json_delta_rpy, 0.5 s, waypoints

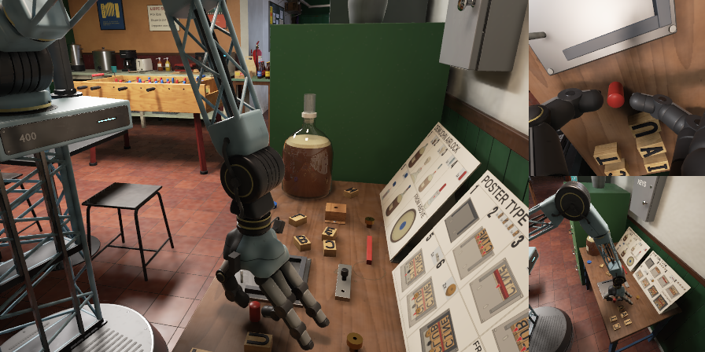R 701 -1 24, 0 0 -100, 99 -10 0, 31, tips 0 -28 158, 30 125 157, 0 26 160, -30 125 157. Camera 983 -486 505, -44 82 -35, 88 47 0

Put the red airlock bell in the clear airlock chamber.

{"arm": {"position": {"x": 0.0, "y": 0.0, "z": 0.1}, "grip": 0.10, "thumb": {"thumb_x": 0.0, "thumb_y": 7.6, "thumb_z": 0.0}, "index": {"index_x": 0.0, "index_y": 0.5, "index_z": -0.4}, "middle": {"middle_x": 0.0, "middle_y": -9.1, "middle_z": 0.0}, "ring": {"ring_x": 0.0, "ring_y": 0.1, "ring_z": -0.1}}}
